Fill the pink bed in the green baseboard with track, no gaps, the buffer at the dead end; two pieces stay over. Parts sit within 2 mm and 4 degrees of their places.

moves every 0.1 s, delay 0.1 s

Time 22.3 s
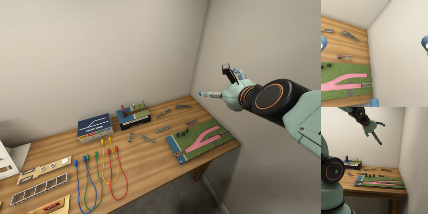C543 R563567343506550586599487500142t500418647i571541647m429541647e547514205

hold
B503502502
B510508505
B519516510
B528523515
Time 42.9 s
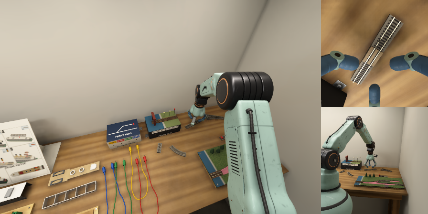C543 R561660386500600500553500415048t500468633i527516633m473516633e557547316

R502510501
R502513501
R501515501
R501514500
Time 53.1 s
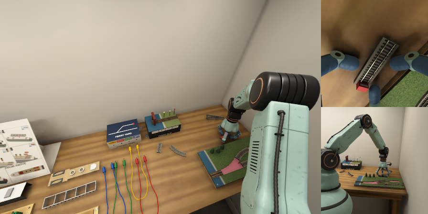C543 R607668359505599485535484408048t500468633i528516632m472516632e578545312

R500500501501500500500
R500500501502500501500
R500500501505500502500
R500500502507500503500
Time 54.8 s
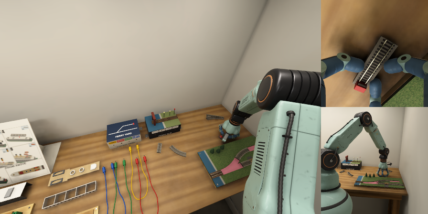C543 R607669361500600500535500406030t500475633i520512633m483512633e580542308

Ri495497498
Rm503497498
Rt500504498i499496499
hold
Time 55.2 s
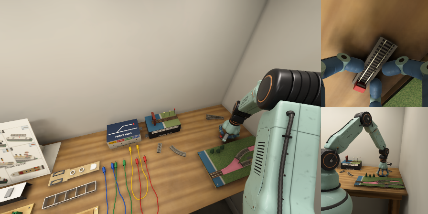C543 R607669361500600500535500406026t500476632i516511631m484511631e580542308

hold
R500499500
R500497500m501496499
R500492500
R501486500500499500500
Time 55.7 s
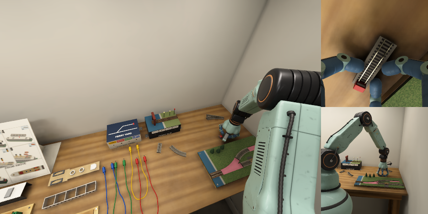C543 R606668361500600500535500406026t500475633i516511631m485511631e580541308

R504478498501492499500
R507473496502485498500
R508476494505480496500
R509482494507477493500
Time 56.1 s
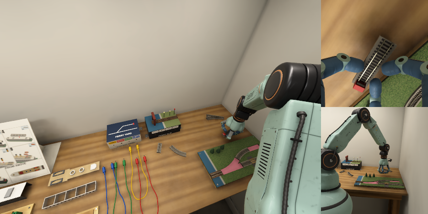C543 R609658360502600503549502413026t500475633i516511631m485511631e578536303

R509487494508477491500t500505498i501496500m500496500
R509490494508477490500
R509492493507477488500
R510494493506477487500
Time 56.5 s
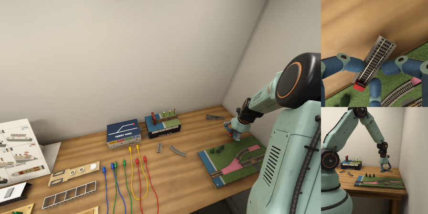C543 R613653357512598517576502436026t500475633i516510632m485510632e576529296

R510495494505476487500
R510496494503475486500
R511497493500475486500
R512497492498474486500
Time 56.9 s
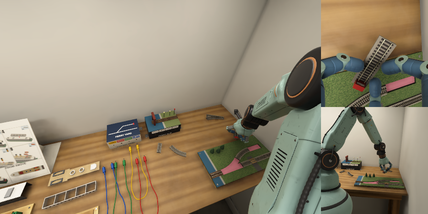C543 R617650355522593530594488467026t500475633i516510632m485510632e574525291

R514498492495472487500
R514499493492472488500
R514501493490472488500
R513502493490472488500
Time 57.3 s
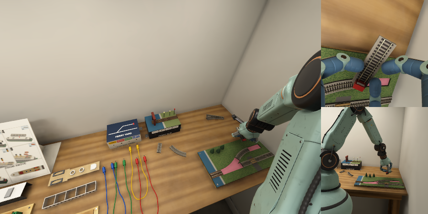C543 R623650352527591532595469509026t500475633i516510632m485510632e575524289

R513502492490471488500
R514502492490472489500
R514503493489472491500
R513504494487472492500
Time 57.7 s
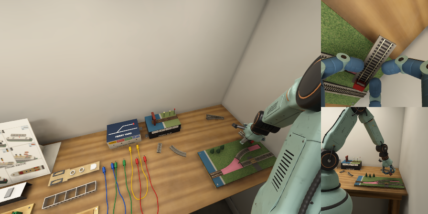C543 R629651349528591531575459552026t500475633i516510632m485510632e578524289

R512505494486472494500
R512505494486473497500
R512505495486474500500
R510506496487475502500
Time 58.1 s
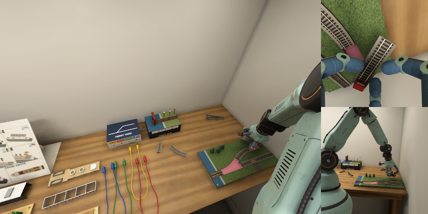C543 R634653346523595523543469585026t500475633i516510632m485510632e582526290

R509506496487476503500
R509507496487476504500
R509508497489475505500
R508509497490476506500
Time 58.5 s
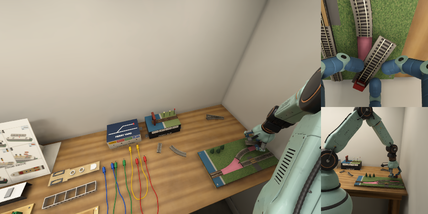C543 R638656344512599510510488599026t500475633i516510632m485510632e588531293

R507509498491477506500
R505510498493478506500
R503509499496483504500
R502506500498490502500
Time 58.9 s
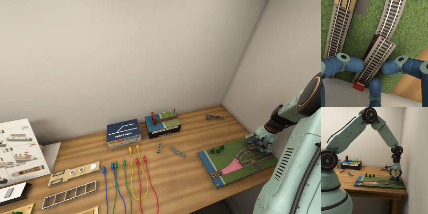C543 R640660343501600501477499597026t500475633i516510632m485510632e594537297

R500503500499495500500
hold
hold
hold
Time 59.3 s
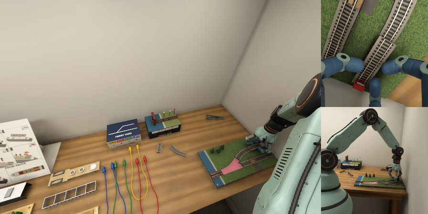C543 R640661343500600500470500595026t500475633i516510632m485510632e595539298

R502500500
R502501501499500500500
R502502502
R502504502499501499500
R501505501
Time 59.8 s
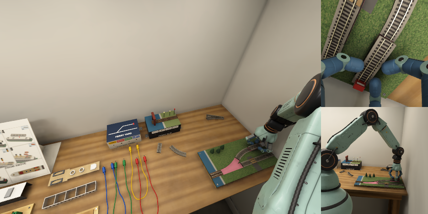C543 R641661343500600499470501595026t500475633i516510632m485510632e596540298

R500504500500500498500
R499503500501500498500
R498503500501500498500
R499503500500500500500
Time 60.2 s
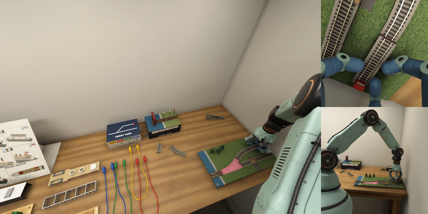C543 R641663343503600499471502596026t500475633i517510632m485510632e596540299

R500503500
R501504500499500502500
R500503500499500502500t500504497i500498499m499498499
Rt500501499i500499500m500499500
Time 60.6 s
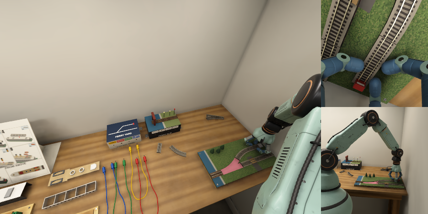C543 R641665343502600498471502596026t500475633i517510632m485510632e596542300

R500501500t500499500i501501500m499501500
Rt500497500i503502500m497502500
Rt500494500i505503500m495503500
Rt500492500i510505500m489505500
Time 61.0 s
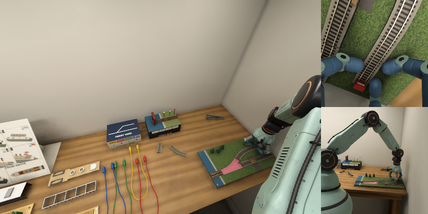C543 R641665343501600498471502596027t500475633i517510632m484510632e597542300

Rt500495500
Rt500498500
hold
Rt500501500
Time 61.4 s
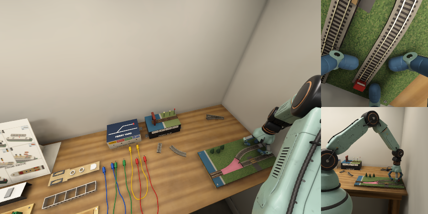C543 R641665343501600498471502596047t500467633i526515632m474515632e597542300

hold
hold
R499493501
R497485504501500500500
R492479513504502497500
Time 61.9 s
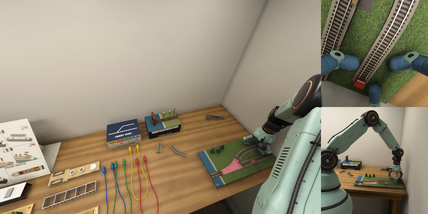C543 R641664343501600498471502596048t500468633i527516632m473516632e596542300

R488478521508505493500
R486482524512506490500
R486488523514505489500
R487491522515504490500
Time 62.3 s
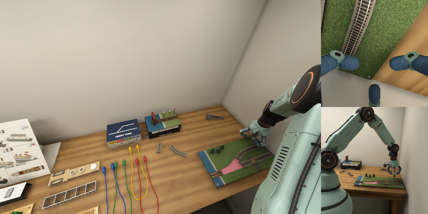C543 R637656352510599509476494597048t500468633i527516632m473516632e589535297

R485493525516505491500
R482495531516506493500
R479496538516506497500
R477497543512507502500
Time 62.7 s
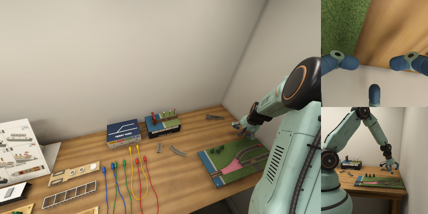C543 R629652366526591532483471594048t500468633i527516632m473516632e581531297

R476499547507508505500
R476502549503508508500
R477505547500508510500
R480506541494508512500
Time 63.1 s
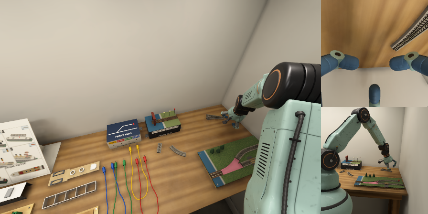C543 R619652386522590537497463593048t500468633i527516632m473516632e577536304

R484507534489507512500
R487508527487505511500
R490508523485505511500
R492509520485505509500
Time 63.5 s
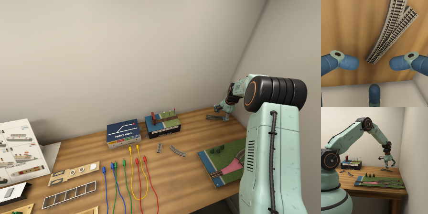C543 R612655400509598519512480597048t500468633i527516632m473516632e578550315

R494510516487504507500
R496510510491504505500
R498509505495503503500
R499504502498501501500
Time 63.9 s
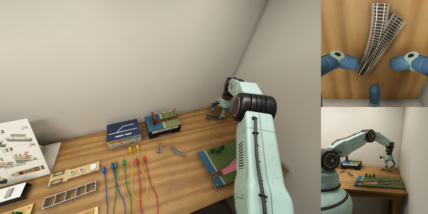C543 R609660405501600501520499598048t500468633i527516632m473516632e581571325

R500501500
R500500500500500500500
hold
hold
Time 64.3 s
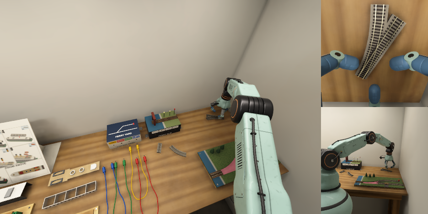C543 R609661405500600500520500598048t500468633i527516632m473516632e582574326

R501502500
R502505500
R502510501
R502513501
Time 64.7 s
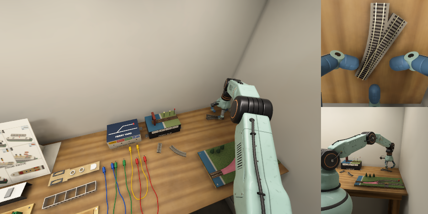C543 R609662405500600500520500598048t500468633i527516632m473516632e582575326

R501515500
R501513500
R500510500
R500506500
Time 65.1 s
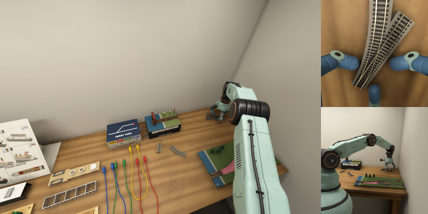C543 R610668405500600500520500598048t500468633i527516632m473516632e582579327

R500503500
hold
hold
Rt500511500i491495501m509494501
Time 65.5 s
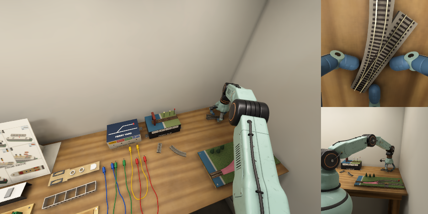C543 R610669405500600500520500598048t500468633i527516632m473516632e583580327

Rt500502499i498499499m502499499
Rt500502499i497498500m503498500
Rt500500499i495497499m505497499
Ri496497500m504498500
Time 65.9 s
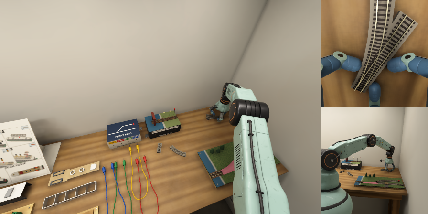C543 R610669405500600500520500598040t500471632i524514632m476514632e583580327

Rt500501500i496497500m504498500
Rt500502500i500499500m500499500
Rt500504498i497498498m503498498
Rt500505498i496497497
Rt500505498m504497498
hold
Ri498496499
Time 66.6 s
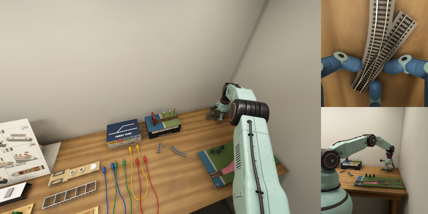C543 R610669405500600500520500598033t500472633i519513632m481512632e583580327

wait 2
R500499500
R500496500
R500491500
R500485498500501500500
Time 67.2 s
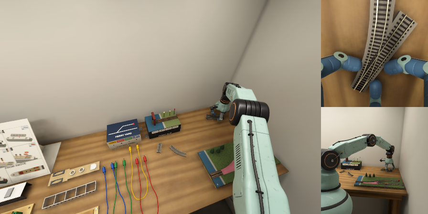C543 R610669405500600500520500598032t500472633i518513632m482512632e582579327

R498475490501506500500
R497465482502511499500t500505498m501496499
R495465475506516498500
R494472471511520497500
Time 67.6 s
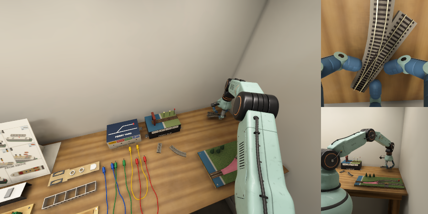C543 R609660403500600501526499597032t500472633i518513632m482512632e581566323

R494480469513521497500
R494484468514521497500
R493488467515521498500
R493490465515522499500
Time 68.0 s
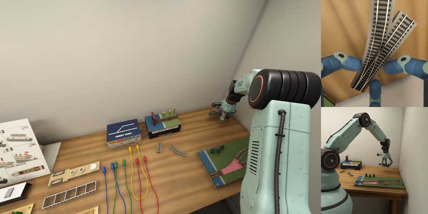C543 R607648389509598520555479580032t500472633i518512632m482512632e575540309

R493491463514523501500i500496499m500497499
R492492461513525504500
R492493457511527507500
R491495454508529509500
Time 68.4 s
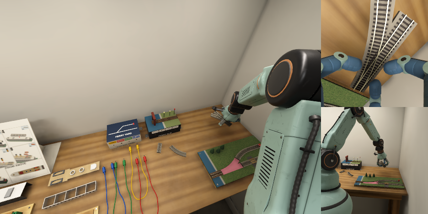C543 R604644374518591536579465550032t500472633i518512632m482512632e569526294

R491497453506530511500
R492499454504530512500
R493501454504530512500
R492502454503530512500
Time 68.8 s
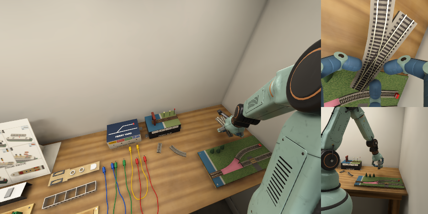C543 R601642354521590538597475507032t500472633i518512632m482512632e565517281

R492504457500529512500
R493505459498529513500
R494507463495528513500
R495508466494526512500
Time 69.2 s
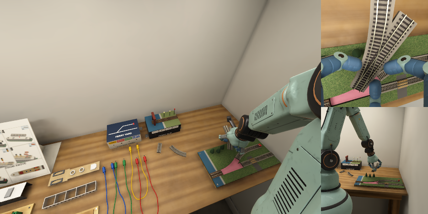C543 R597644335519593531593493463032t500472633i518512632m482512632e562513272

R495510469493525512500
R495511471492525512500
R496513472491526511500t500506497m499496500
R497516474491526510500
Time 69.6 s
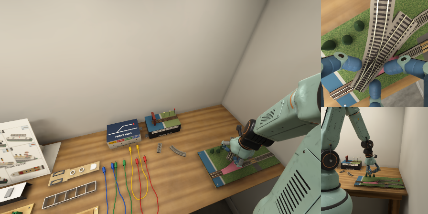C543 R595648320511598515572503431032t500472633i518512632m482512632e563513271

R497520478492524508500
R497522483494523506500
R498519490496517503500
R500514495498511502500
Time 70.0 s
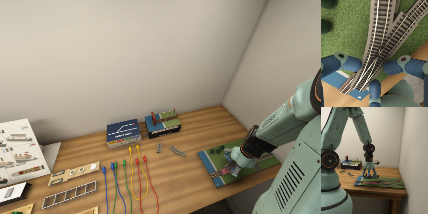C543 R593656310501600501541501409032t500472633i518512632m482512632e568516277

R500507498
R500502500500501500500
hold
hold
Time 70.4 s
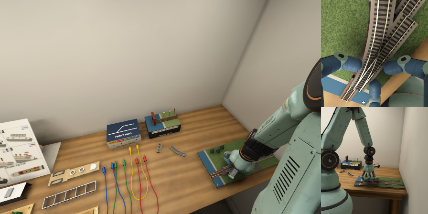C543 R593660309500600499532500405032t500472633i518512632m482512632e570518281

R499501500
R498502499500500501500
R498505499499499501500
R499507500499499501500
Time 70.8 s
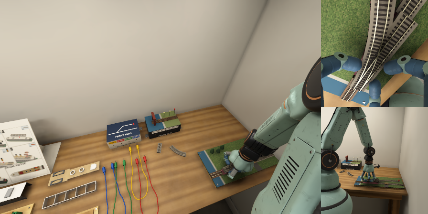C543 R592661308499600499532500405032t500472633i518512632m482512632e570518281

R500506501499500503500
R500503500499500504500
R501502500499500503500
R501502500499500502500
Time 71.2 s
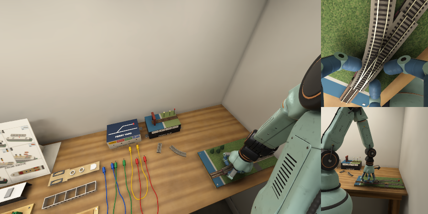C543 R592663308495600497533499406032t500472633i518512632m482512632e572520284

R501503500500500500500
R500504500501500498500
R499503500501500497500
R499502500501500497500i501496500m501496499
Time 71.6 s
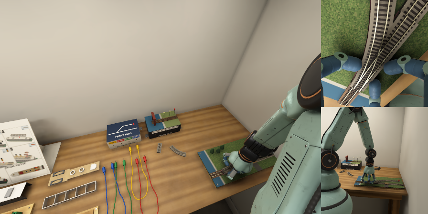C543 R592664308496600498533499405032t500472633i518513632m481512632e573521285

R500502500501500497500
R500502500t500504498i501497500m500497499
R500501500500500499500t500502499i500499499m500499499
Rt500499500i501501500m499501500
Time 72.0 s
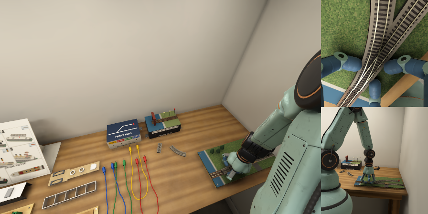C543 R592665308499600499533499405032t500472633i519512632m482512632e573521286

R500500500t500497500i503502500m497502500
Rt500494500i505503500m495503500
Rt500494501i507503500m492504500
Ri506502500
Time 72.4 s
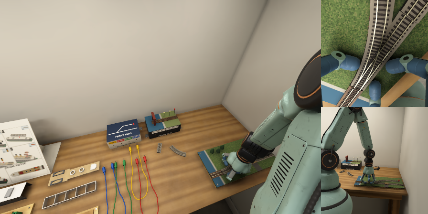C543 R592665308499600499533499405040t500468633i522515632m478514632e572521286

hold
Rt500499501
Ri501500500m499500500
Rt500500501i501500500
hold
Rt500500501
R500500500
R500494500t500500501
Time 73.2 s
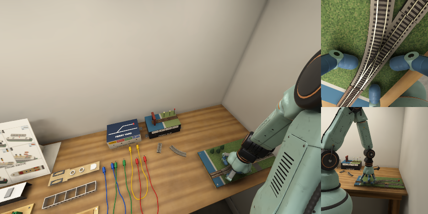C543 R592665309499600499533499405049t500466634i527516632m473516632e572521286

R500485500t500500501
R501470501503500498500t500502499
R502459503507500496500t500502498
R504457507511500494500
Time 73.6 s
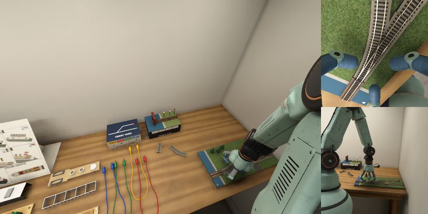C543 R592660309500600499533499405049t500466635i527516632m473516632e568517279

R506461512514500493500t500499502i506503508m494503508
R508465514515500492500t500492510i512507513m488507513
R508466515516500491500t500475513i525514512m475514512
R507466513514500492500t500468510i527515507m473515507
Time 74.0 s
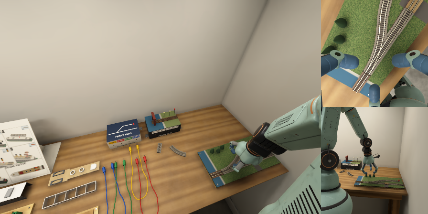C543 R595640314511597520533516407058t500466637i533519640m467519640e558509260

R506466511512500493500t500462504i529517502m471517502
R504473507508500496500t500476501i521512500m479512500
R502482503t500484499
R501491502501500499500
